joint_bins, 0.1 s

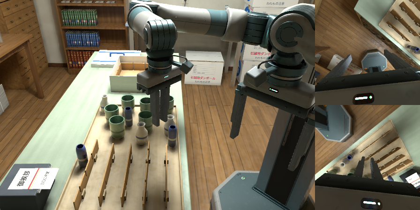R joints 99 45 -91 108 -82 93 -27, 577 -235 187, -1 0 -100, 100 0 -1, 22. L joints 95 23 -73 104 -81 107 -97, 550 67 257, 0 0 -100, 0 -100 0, 128. Torso joints 655. Base. Camera 1013 223 632, -58 -62 -53, -73 68 0

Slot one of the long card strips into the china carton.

126 126 127 124 126 127 140 44 128 128 128 128 128 128 128 255 128 128 128 128
